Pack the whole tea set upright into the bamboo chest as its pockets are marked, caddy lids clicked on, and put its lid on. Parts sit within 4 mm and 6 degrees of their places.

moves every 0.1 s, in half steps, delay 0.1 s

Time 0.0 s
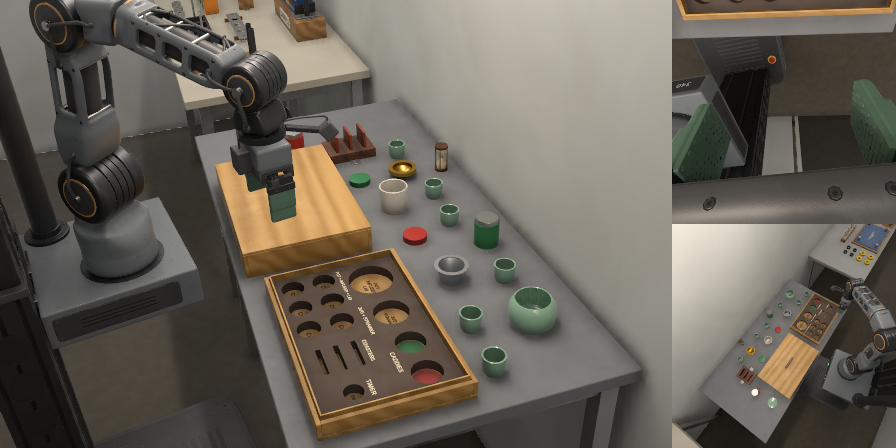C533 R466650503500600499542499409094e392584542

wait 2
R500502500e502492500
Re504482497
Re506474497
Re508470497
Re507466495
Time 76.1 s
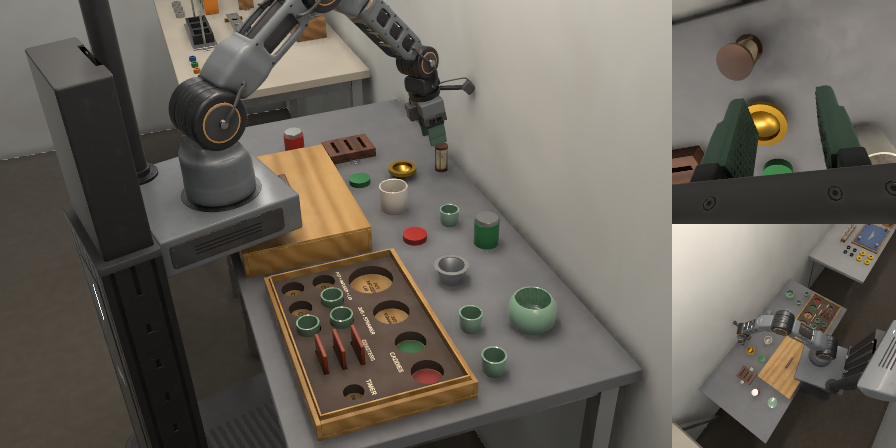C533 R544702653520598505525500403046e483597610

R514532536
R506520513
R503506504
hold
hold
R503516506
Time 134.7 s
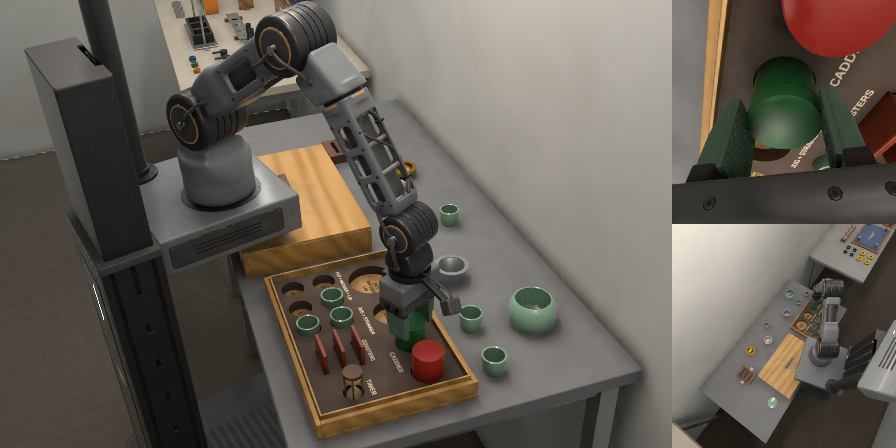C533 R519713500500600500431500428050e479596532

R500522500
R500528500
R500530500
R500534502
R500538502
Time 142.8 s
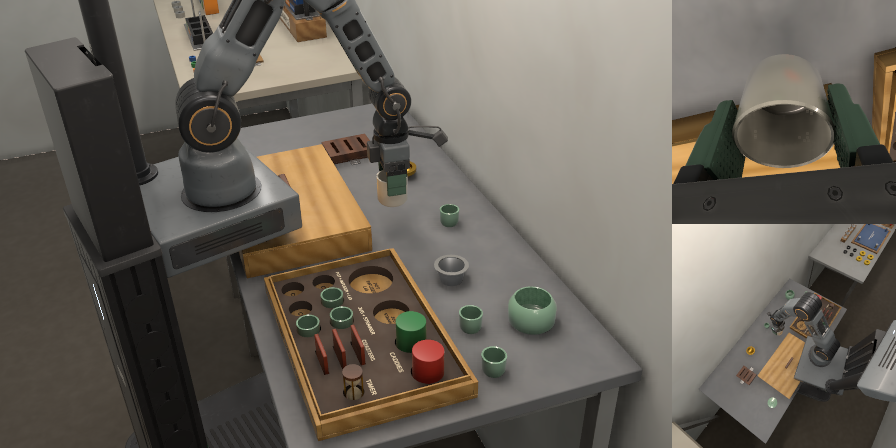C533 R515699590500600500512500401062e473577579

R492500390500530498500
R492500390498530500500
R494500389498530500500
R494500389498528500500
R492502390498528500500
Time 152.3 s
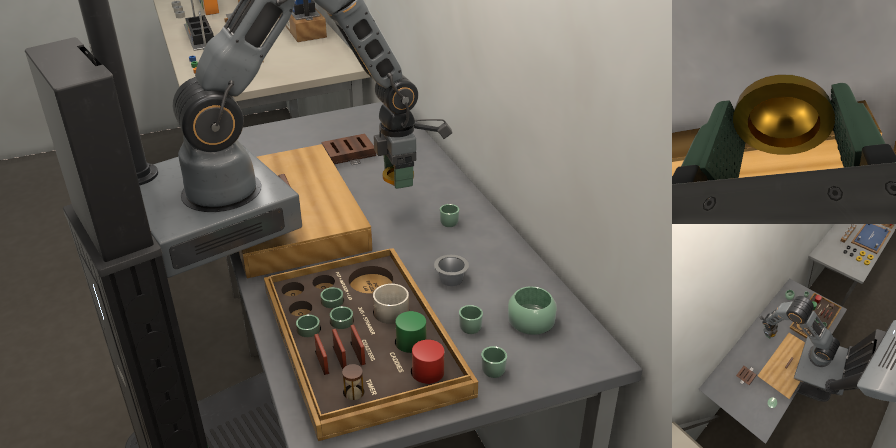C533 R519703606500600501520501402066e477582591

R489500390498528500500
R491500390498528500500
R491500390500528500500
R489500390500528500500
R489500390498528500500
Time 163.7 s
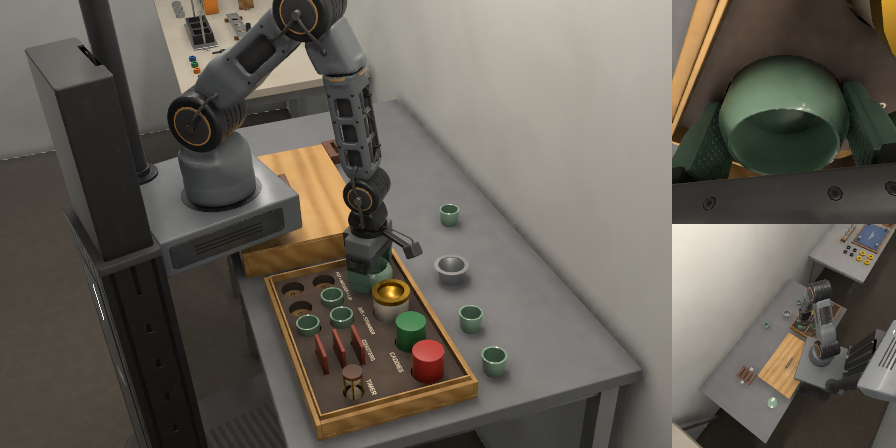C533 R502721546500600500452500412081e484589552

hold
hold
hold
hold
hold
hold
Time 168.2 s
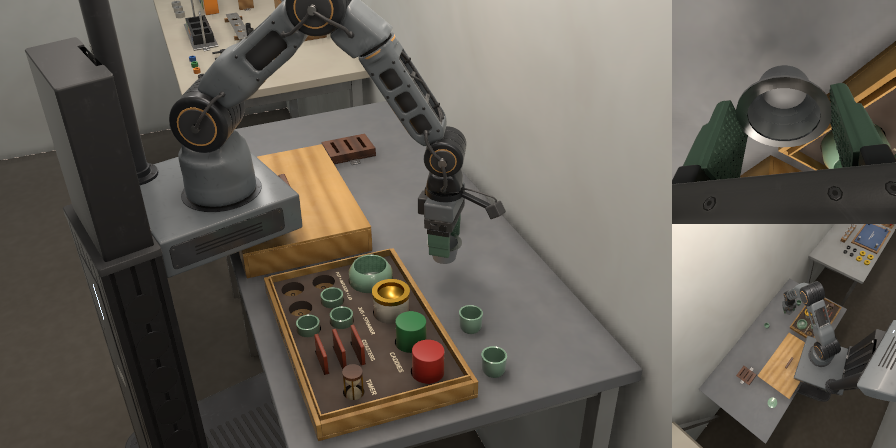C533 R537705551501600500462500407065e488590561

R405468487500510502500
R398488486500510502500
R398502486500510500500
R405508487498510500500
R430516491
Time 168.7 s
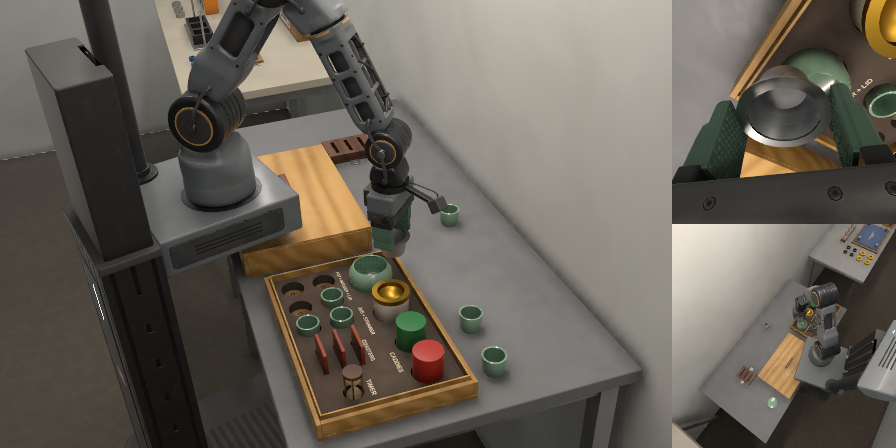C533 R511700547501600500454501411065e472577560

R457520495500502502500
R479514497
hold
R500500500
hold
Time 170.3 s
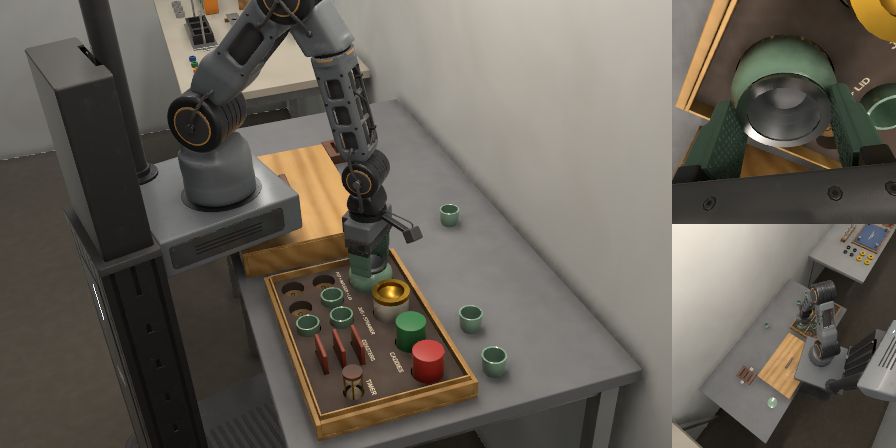C533 R503713546500600500452500412065e478583555

R500502500
hold
hold
R500500500
hold
hold
hold
R500500500500500500515
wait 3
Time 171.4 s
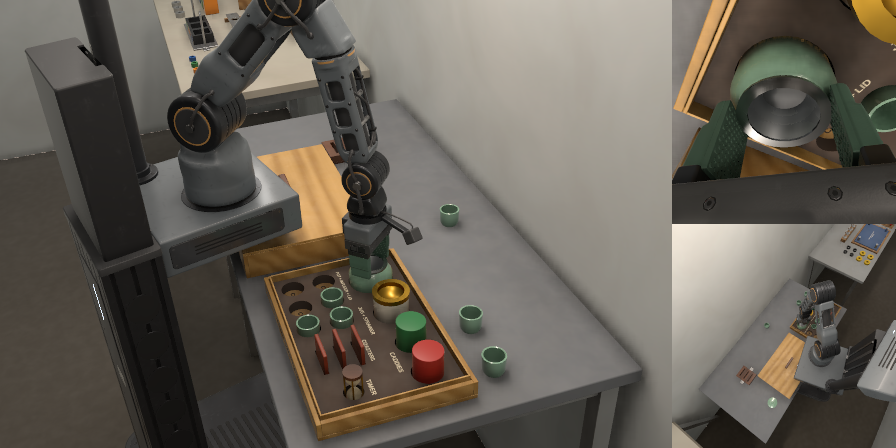C533 R502714546500600500452500412067e478583554

hold
hold
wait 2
R502482512
R503464530500498500500
R502462561500490500500
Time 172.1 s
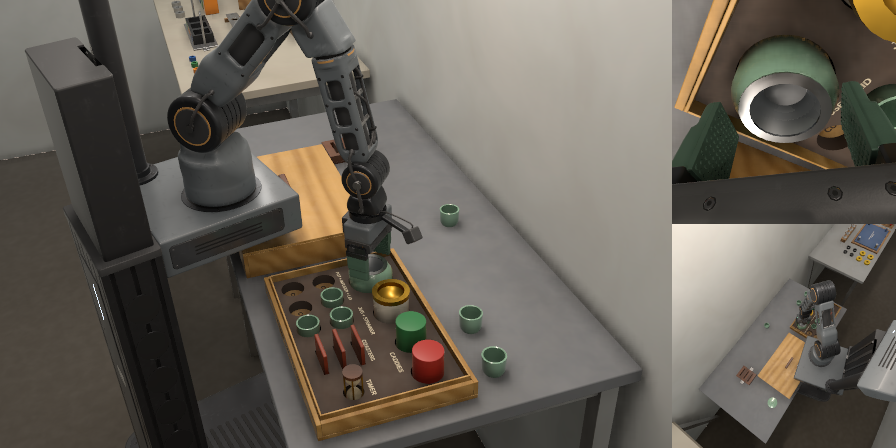C533 R503712546500600500452500412080e478582555

R500474587500480500460
R497484598500470500460
R491490599500464500460
R485494596500462500460
R479498597502462500463
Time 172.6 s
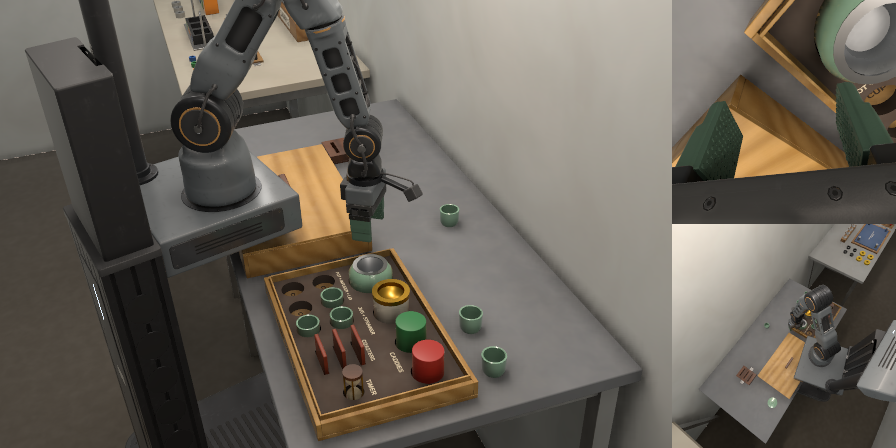C533 R502705568500600499471499404068e473576570

R475500595502464502500
R472500594502464502500
R468500594500462500500
R467502594500462500500
R464502593502462500500
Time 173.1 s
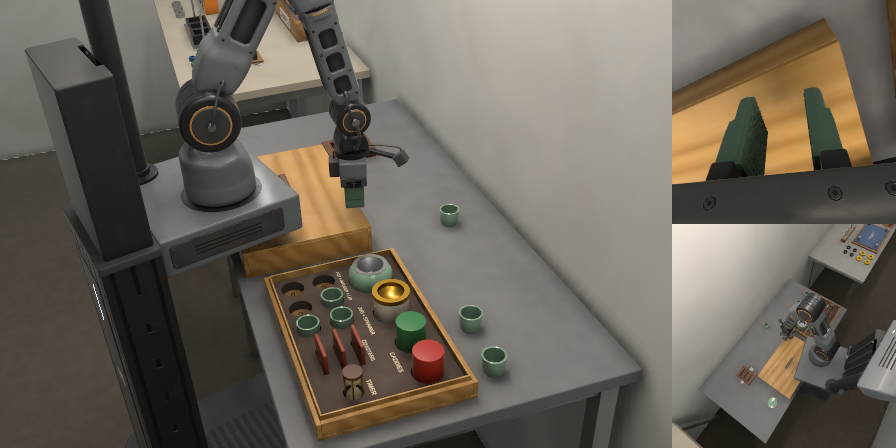C533 R494705596500600499508499400031e468575588

R460500590502464500500
R455500588502464502500
R455500588502462502500
R453502588502462500500
R451502587500462500500
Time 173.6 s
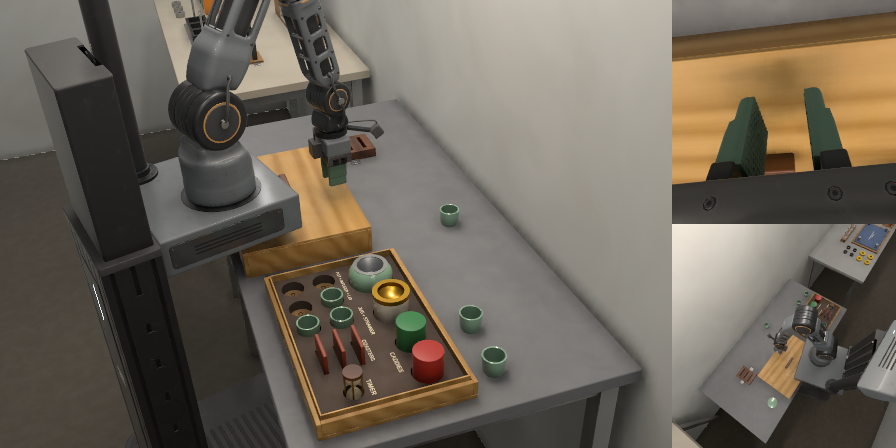C533 R484705617500600500538500408031e463575599

R449500585500462502500
R449500585500464502500
R447500584502464502500
R444502582502462500500
R440500579502462500500
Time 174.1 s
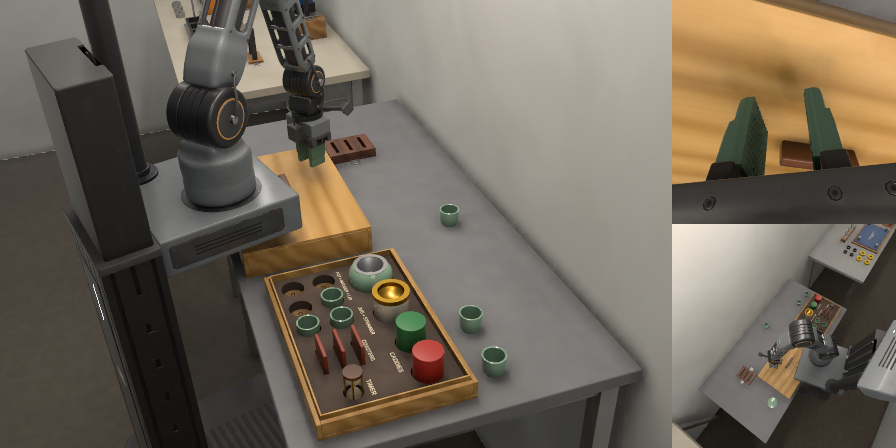C533 R468705641500600500569500428031e452578613

R437500575500462502500
R432502572500462502500
R430502570500462502500
R428504568500462500500
R428506566502464500500
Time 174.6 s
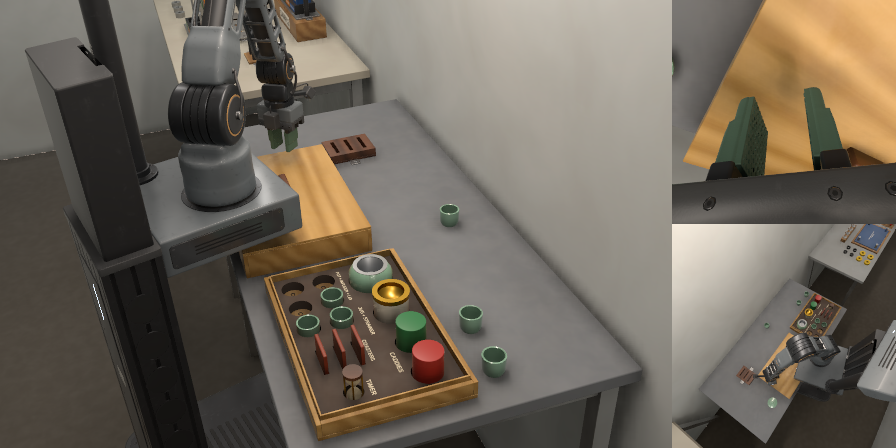C533 R452705659500600499588500453031e443581620

R425510563502464502500
R427516560500464502500
R429530560500468502500
R438542553500474500500
R457546535500484500500
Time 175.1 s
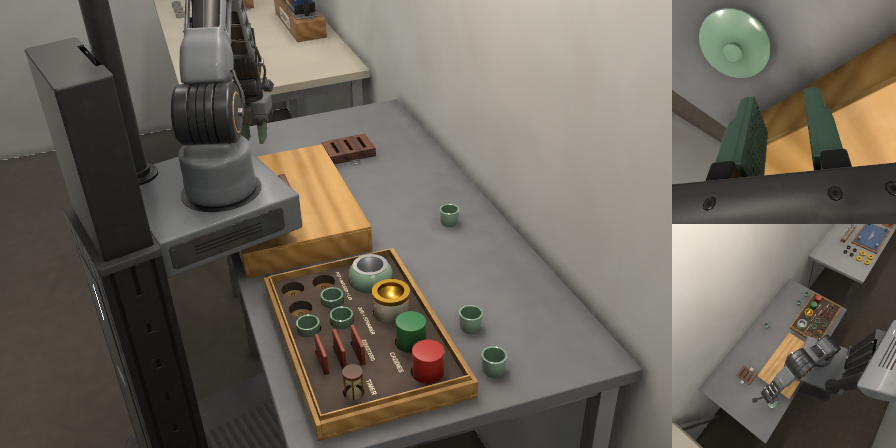C533 R431710677500600500599500486031e431591632

R479542518
R495524505
R500508500
hold
hold
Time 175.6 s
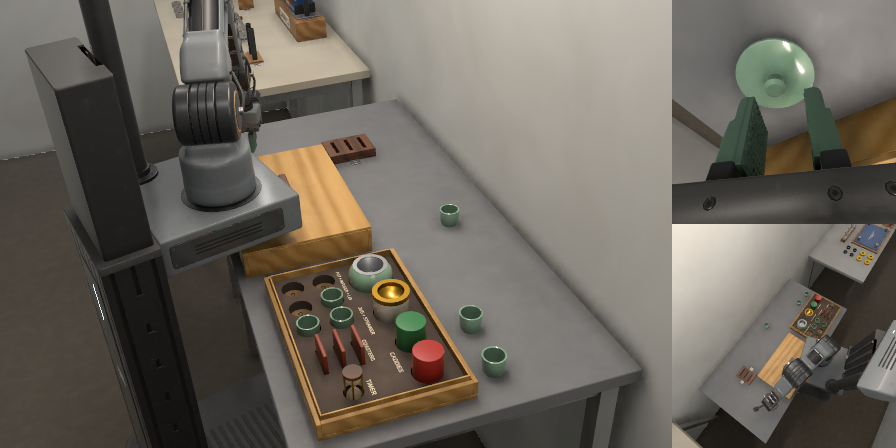C533 R426717680500600500600500491031e429596636

R495520507
R490538512
R491540509
R498530502
R502516500
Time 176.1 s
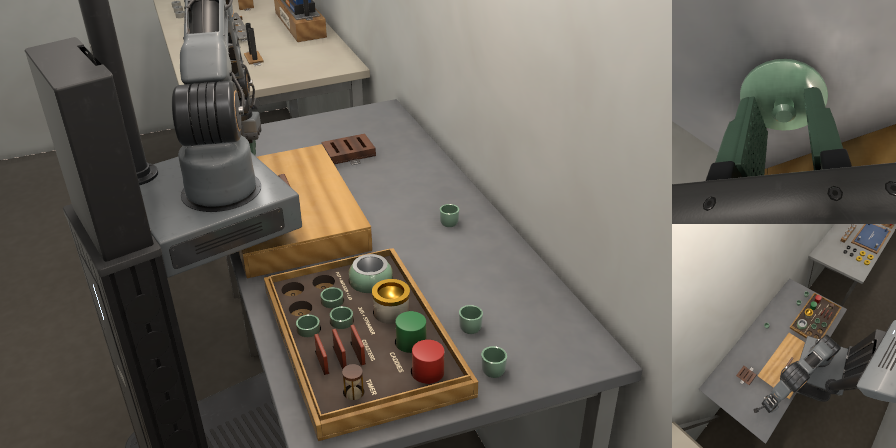C533 R425724682500600500600500491031e428601640

hold
hold
R500498500500500500482
hold
hold
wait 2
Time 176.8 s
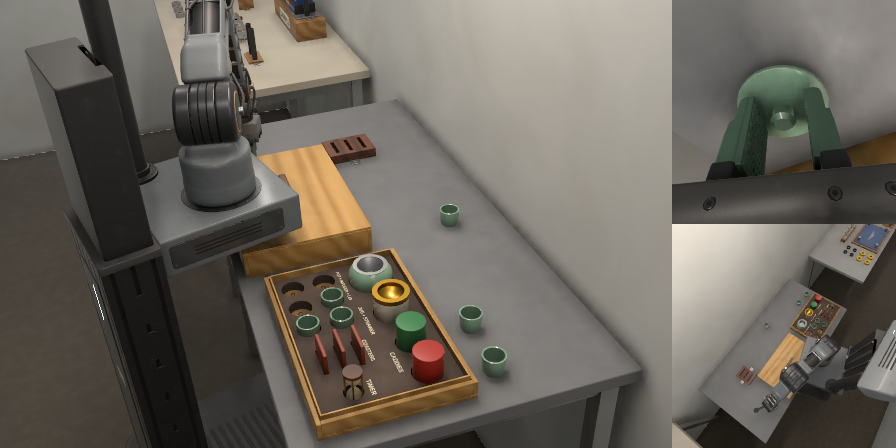C533 R425725682500600500600500491028e428602641

hold
hold
hold
R500474498
R504446497
R514420488500506500500
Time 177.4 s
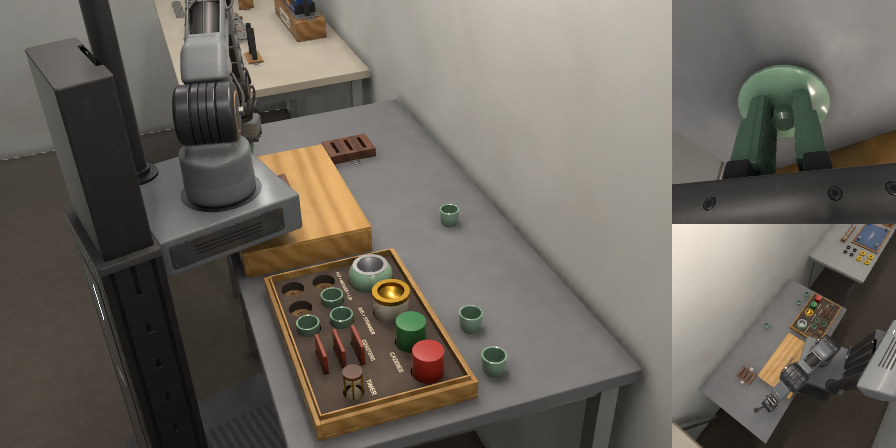C533 R425724682500600500600500491017e428601640

R529412477500514500500
R550424460500524500500
R570446444500530500500
R583472434498534500500
R586490430498536500500
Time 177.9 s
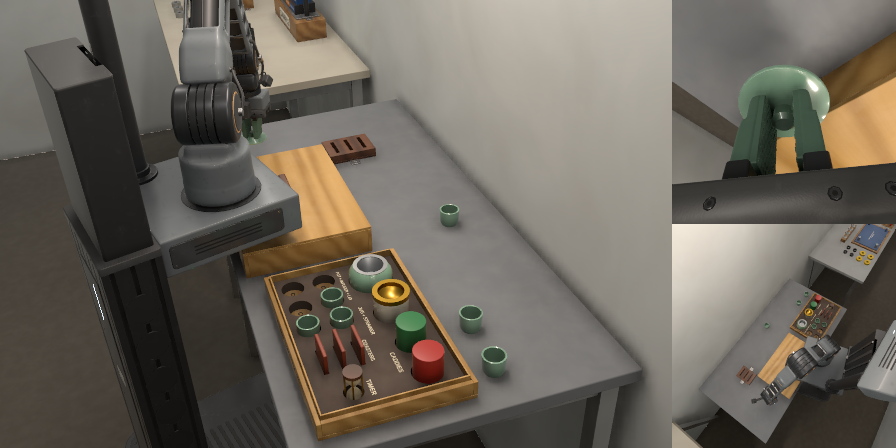C533 R438703672500600501596500472017e437583624

R586498428500536500500
R585500424500536498500
R580500420500534498500
R578502417500534498500
R573502413498536500500
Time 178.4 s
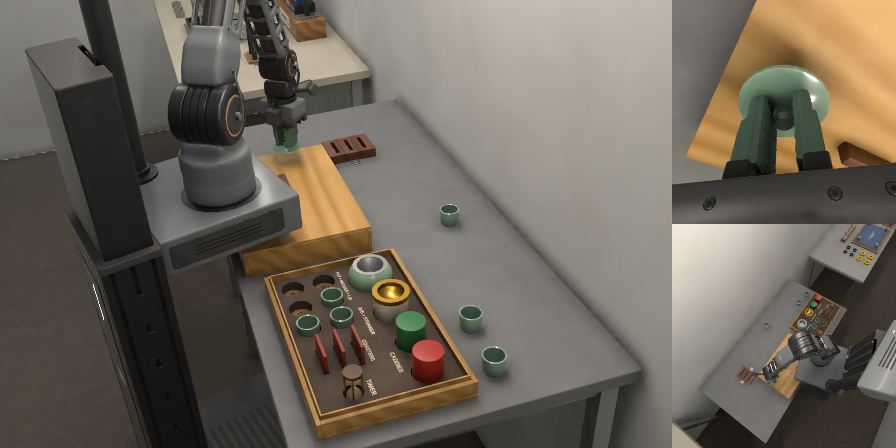C533 R458703654500600500584501445017e446578616

R569502410498536500500
R564500407500534498500
R563500403500536498500
R561500403498536500500
R559502403498534500500
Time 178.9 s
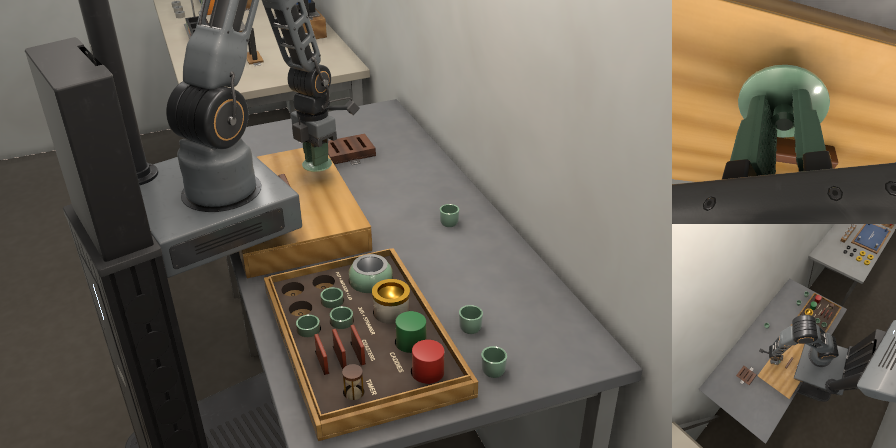C533 R476703630500600501561501421017e456575604

R559502401500536498500
R557500400500536498500
R553500398498534498500
R550500397498534500500
R546502395498536500500
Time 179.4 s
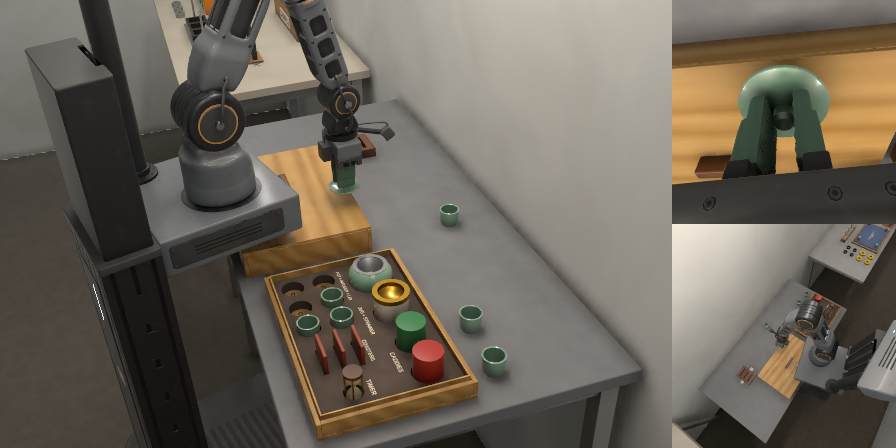C533 R491703604500600501533501406017e465574590

R542502394498536500500
R536502393498534498500
R531500390498536498500
R524502387498536500500
R514504386498534500500
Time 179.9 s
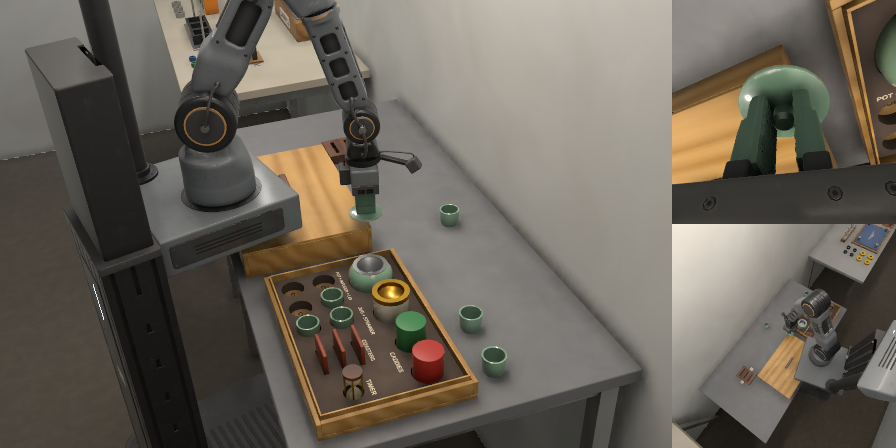C533 R503703573500600500497500400017e471575571

R504508388500530500500
R494512398500524500500
R491516420498514500500
R494518448
R498512474
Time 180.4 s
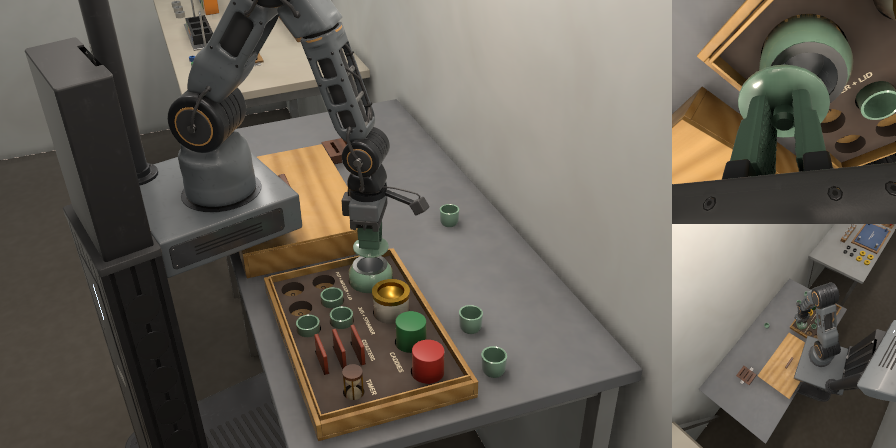C533 R503705549500600501476501403017e472577559

hold
hold
hold
R500512500
R498524500
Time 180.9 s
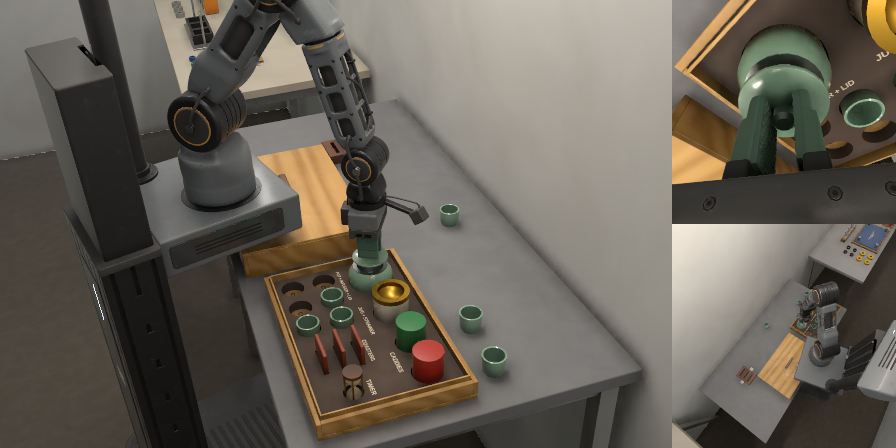C533 R503707546500600500476500403017e474579556

R500522500
R500514500
R500508500
hold
R500500500
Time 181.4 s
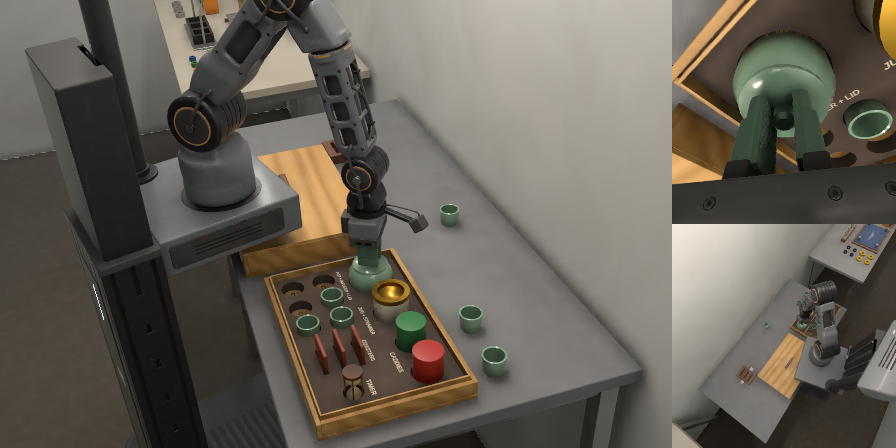C533 R502711546500600500476500403017e477581555

hold
R500500500500500500515
hold
hold
hold
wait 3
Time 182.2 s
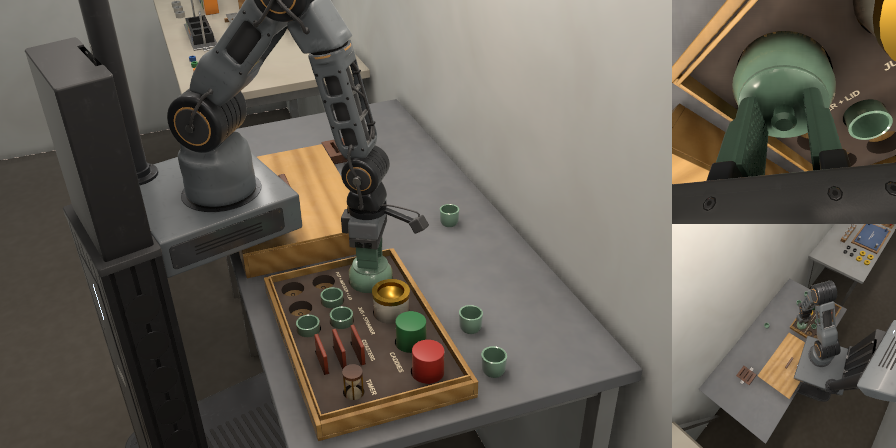C533 R502711546500600500476500403032e477581555

hold
R500476500
R504454497
R515450479
R532460458500502500523
R550476435500504500500
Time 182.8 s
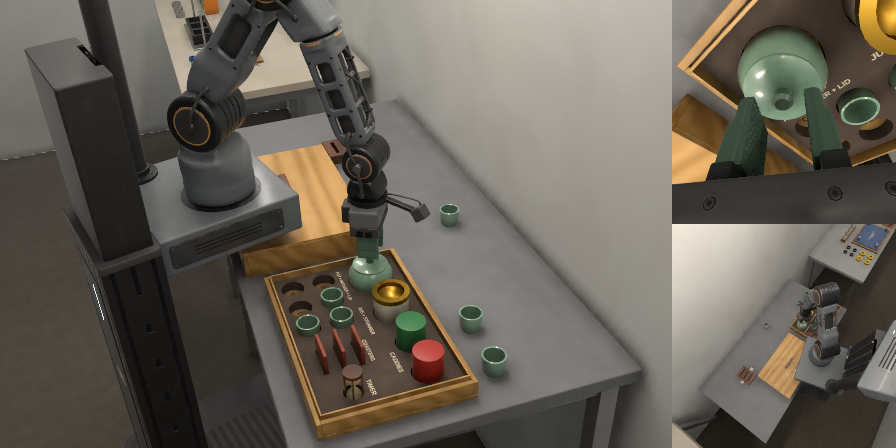C533 R504704544500600500476500403032e471577557

R562488421500504500500
R565496415500504500500
R567498414500504500500
R567500414500504500500
R567502414500504498500
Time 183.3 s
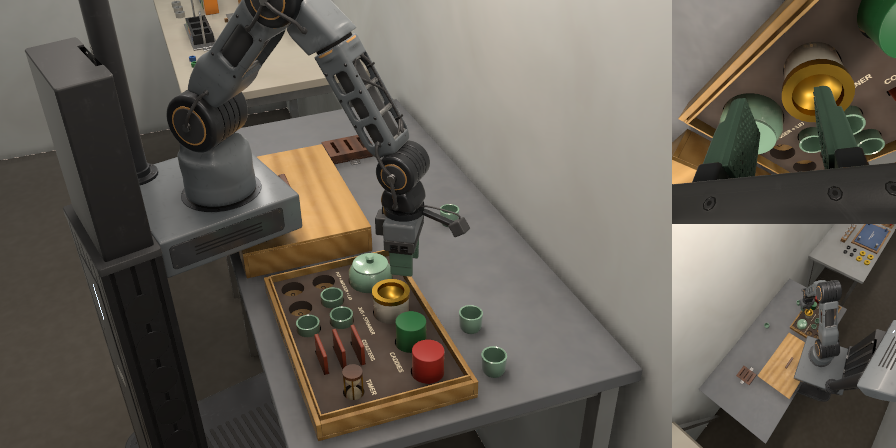C533 R522700522499600500473500404053e477585546

R565504415500506498500
R566506417
R566514417498504500500
R564524419498506500500
R559540426
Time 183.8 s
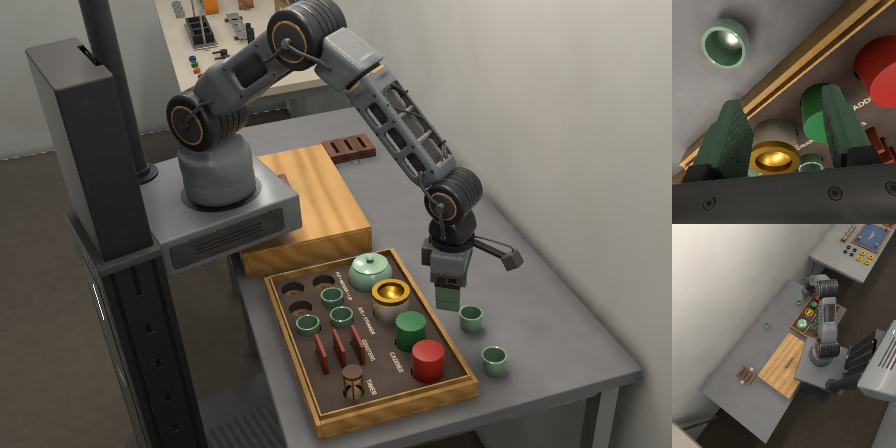C533 R540702499499600500468500405055e486602534

R547552440500504498500
R530554463
R516546483
R505526495
hold
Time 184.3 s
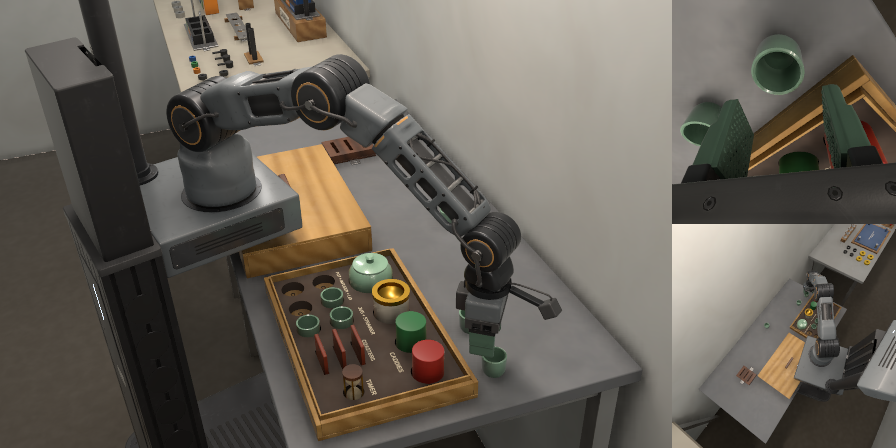C533 R549714488500600501466501406055e491618529

hold
hold
R510510500
R520522499
R518532499
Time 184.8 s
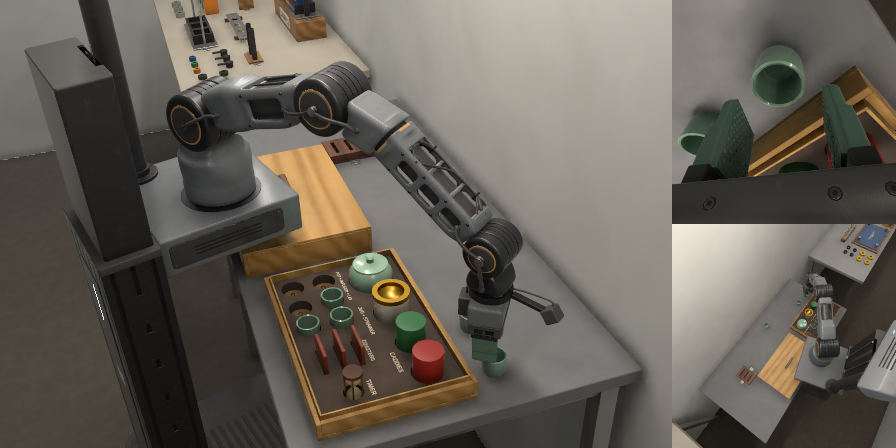C533 R551717488500600500466500406055e492622528

R512534498
R506528499
R502520500
R500510500
hold
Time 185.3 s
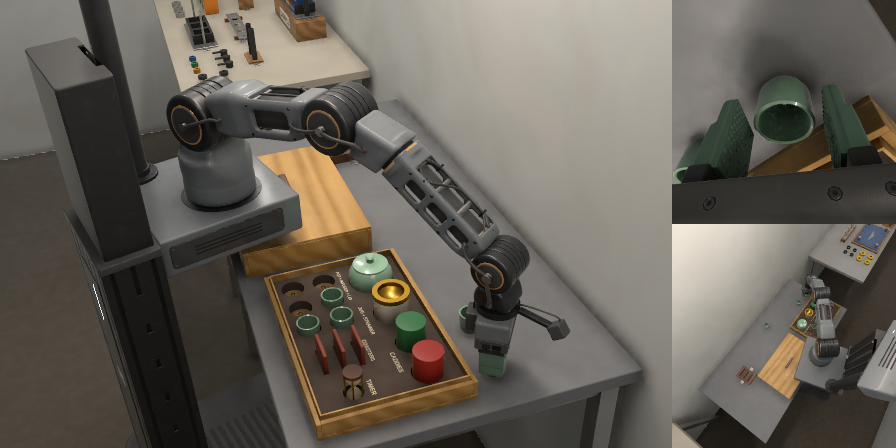C533 R552723487500600500466500406055e493628528

hold
R500500500500500500482
hold
hold
hold
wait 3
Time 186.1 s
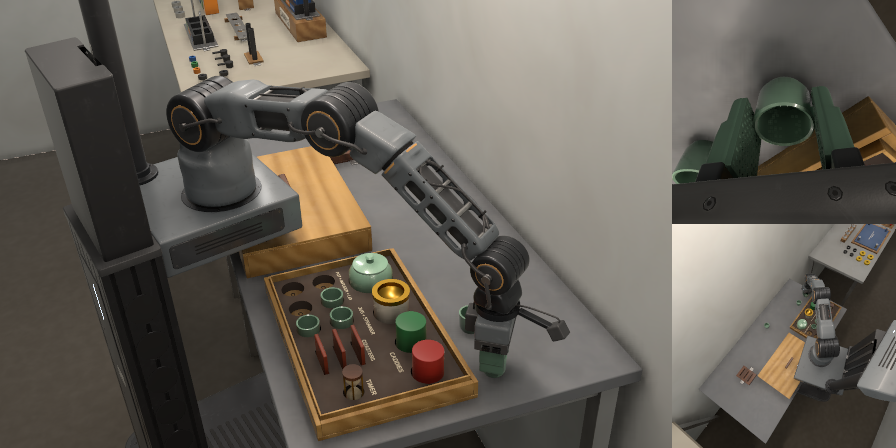C533 R553723487500600500466500406041e494628528

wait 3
R500476502
R499452504
R494426511500496500500
R485416523500492500500
R476414540500490500500
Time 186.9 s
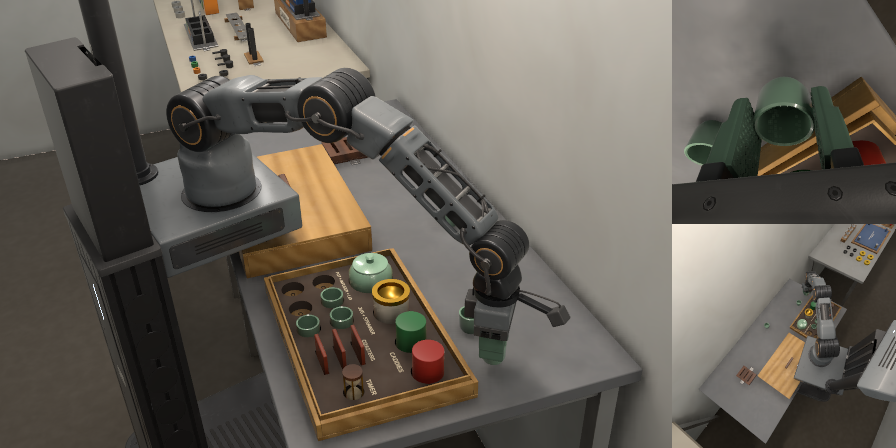C533 R552714488500600500467500406040e492620529

R467424558500490502500
R457442572500490502500
R452458579500488502500
R449474583500488500500
R449484587500490500500
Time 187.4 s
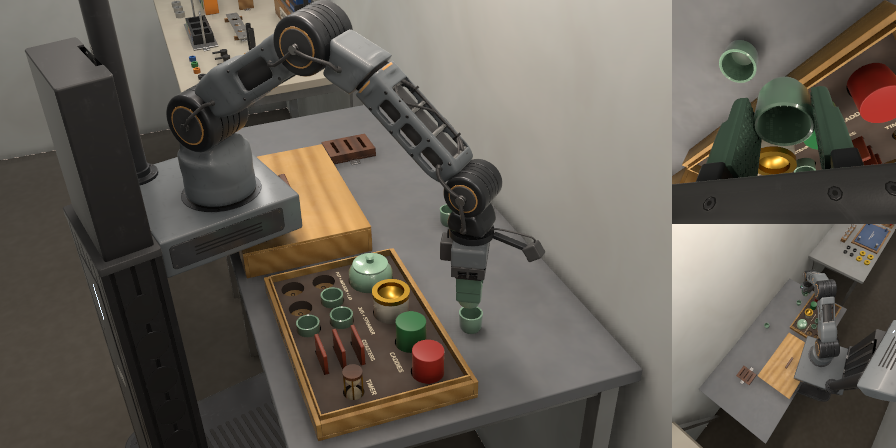C533 R541696506500600499478499403040e482592542

R447494589502490502500
R447498589502490502500
R449500585500490500500
R452500579500492500500
R463500561500494502500
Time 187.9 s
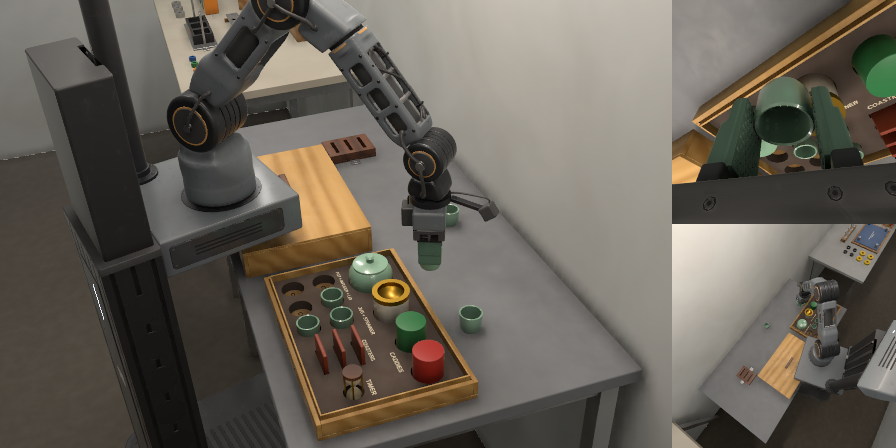C533 R528694527500600499486500401040e476582551

R476500542
R489500520
R495500507
hold
hold
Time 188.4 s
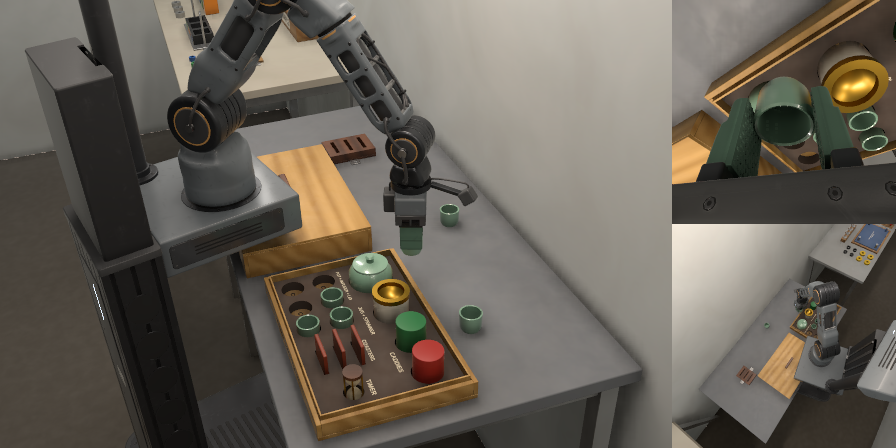C533 R522694537500600500489500401040e473578556

B499500499
B491500493
B477500482
B463501468
R495498495502500498500 B451502458
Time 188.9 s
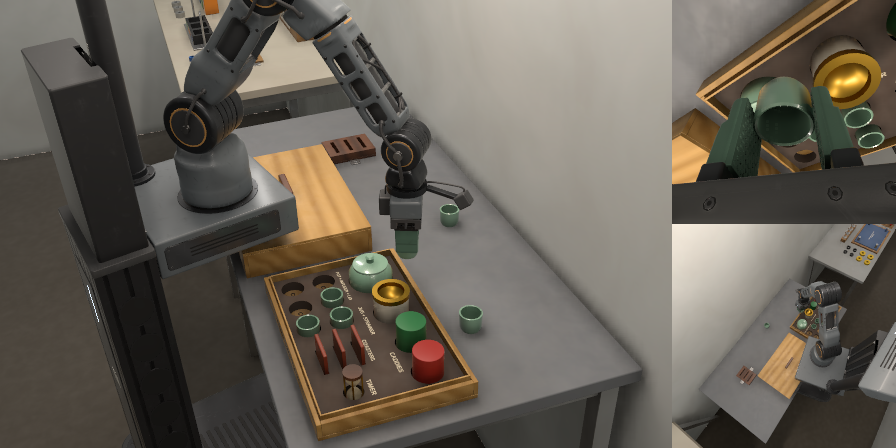C533 R516695531499600499486499401040e465579549

B445502454
B446502457
B452502461
B462501470
R502500502 B477501483
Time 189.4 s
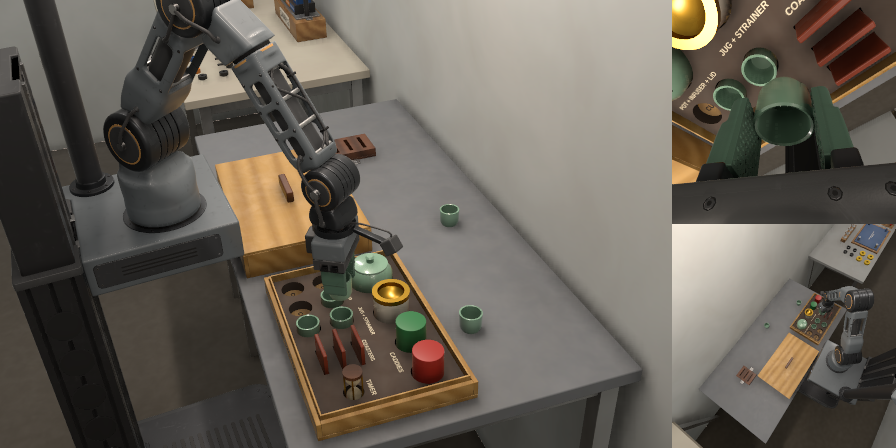C533 R486694505500600500471500404040e442578533

R505500503
hold
hold
hold
hold
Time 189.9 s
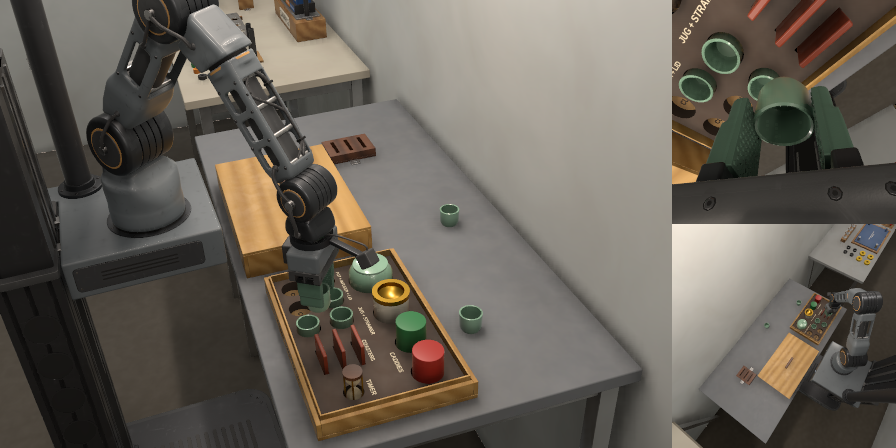C533 R480694501500600500468500405040e436578529

hold
hold
hold
R491500522500508500500
R485500543500520500500
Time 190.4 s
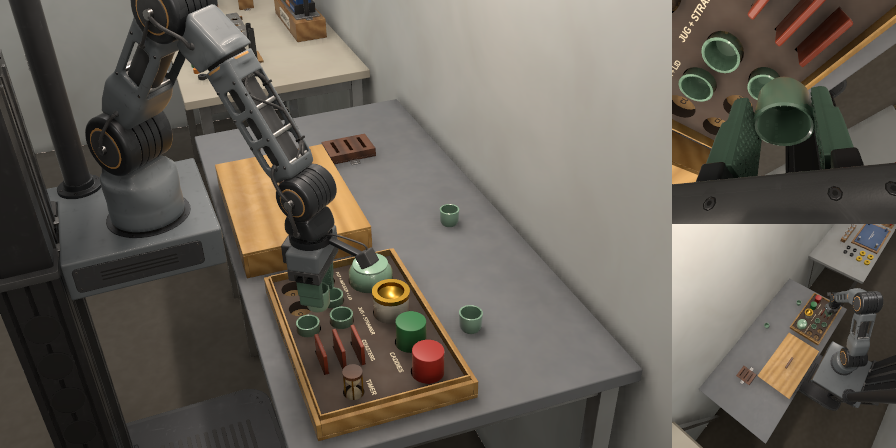C533 R480694501500600500468500405040e436578529

R481500558498528500500
R479500560500534500500
R477502560500538500500
R477504560500538500500
R480506562500538500500
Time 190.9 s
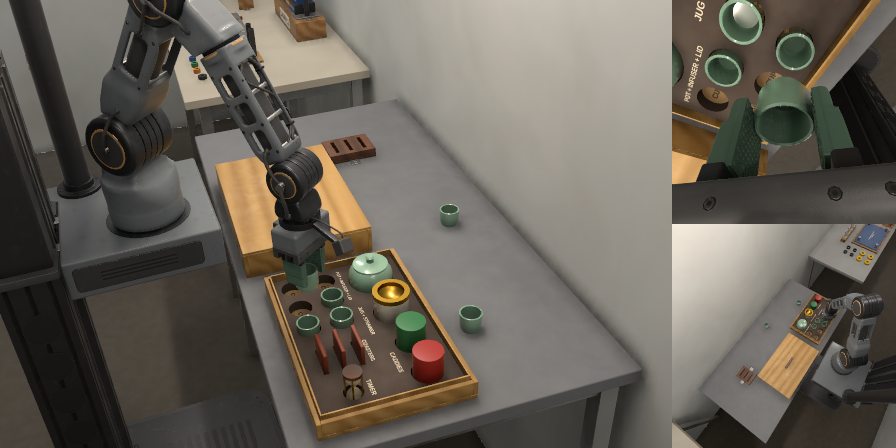C533 R473695518500600499439499421040e432574538

R479510560502538502500
R479516558502538500500
R481520556500538500500
R482526553500538500500
R482534552500538500500
